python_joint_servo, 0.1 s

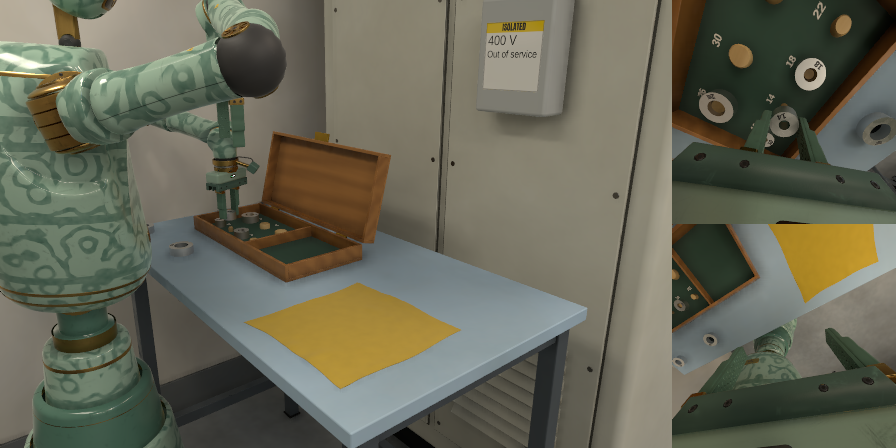R joints 112 45 -75 131 -108 127 -135, 308 -163 340, 0 0 -100, 0 -100 0, 110. L joints 71 64 -87 120 -137 95 -27, 379 286 62, 0 0 -100, -83 -56 0, 35. Torso joints 370. Base. Camera 103 -1169 489, 36 88 -30, 92 -38 -1
right.servo_j([1.958, 0.783, -1.308, 2.280, -1.889, 2.223, -2.358])
right.gripper.move(0.110)
left.servo_j([1.239, 1.110, -1.514, 2.088, -2.399, 1.660, -0.472])
left.gripper.move(0.035)
torso.move(0.370)
base.move(0.000, 0.000, 0.000)

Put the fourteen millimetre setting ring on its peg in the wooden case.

right.servo_j([1.957, 0.784, -1.308, 2.281, -1.889, 2.222, -2.358])
left.servo_j([1.238, 1.109, -1.511, 2.085, -2.392, 1.657, -0.472])
left.gripper.move(0.000)
